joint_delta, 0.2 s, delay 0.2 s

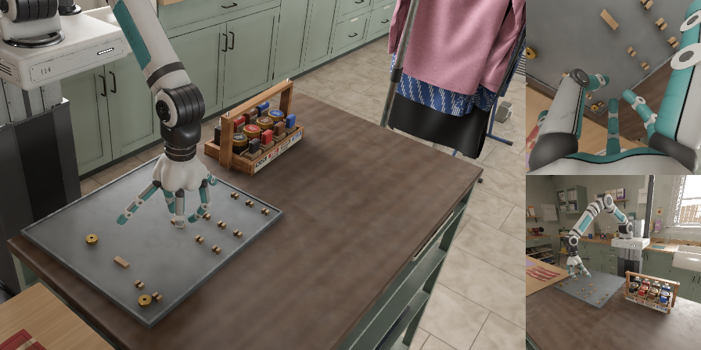R joints 11 47 86 0 48 2, 656 -113 1002, -1 1 -100, 97 -23 -1, 33, tips 0 -24 146, 112 -36 130, 14 19 147, -15 20 147, -113 -36 129. Torso joints 822. Base. Camera 1215 -725 1683, -43 70 -57, 82 57 9

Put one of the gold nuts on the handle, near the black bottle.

R584619343495530451501t500500500i500500500m500500500r500500499l499500500 B500500500
